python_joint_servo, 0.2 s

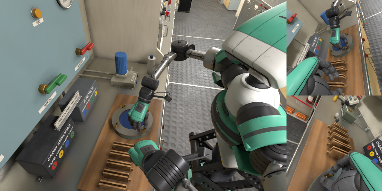R joints 85 44 -88 115 77 -51 4, 425 1 59, 0 0 -100, 38 93 0, 2, tips 36 34 123, 22 59 126, 6 43 74, -10 40 66, -21 39 59. L joints 83 93 -59 127 118 -71 -28, 364 254 220, 0 0 -100, -46 89 0, 25, tips 15 -27 124, 23 -67 126, 6 -68 125, -10 -40 66, -22 -39 59. Torso joints 258. Base. Camera 366 493 722, 8 -73 -68, -99 -14 4
right.servo_j([1.477, 0.770, -1.540, 2.013, 1.345, -0.887, 0.075])
right.gripper.move(0.002)
right.move_thumb(0.036, 0.034, 0.123)
right.move_index(0.022, 0.059, 0.126)
right.move_middle(0.006, 0.043, 0.074)
right.move_ring(-0.010, 0.040, 0.066)
right.move_little(-0.021, 0.039, 0.059)
left.servo_j([1.448, 1.624, -1.022, 2.215, 2.068, -1.238, -0.482])
left.gripper.move(0.025)
left.move_thumb(0.015, -0.027, 0.124)
left.move_index(0.023, -0.067, 0.126)
left.move_middle(0.006, -0.068, 0.125)
left.move_ring(-0.010, -0.040, 0.066)
left.move_little(-0.022, -0.039, 0.059)
torso.move(0.258)
base.move(0.000, 0.000, 0.000)

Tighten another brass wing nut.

right.servo_j([1.475, 0.778, -1.543, 2.055, 1.230, -0.905, 0.262])
right.gripper.move(0.000)
right.move_thumb(0.037, 0.053, 0.117)
right.move_index(0.021, 0.050, 0.124)
right.move_middle(0.006, 0.044, 0.074)
left.servo_j([1.447, 1.624, -1.023, 2.214, 2.068, -1.238, -0.483])
left.move_index(0.024, -0.067, 0.125)
left.move_ring(-0.010, -0.041, 0.065)
left.move_little(-0.021, -0.039, 0.059)
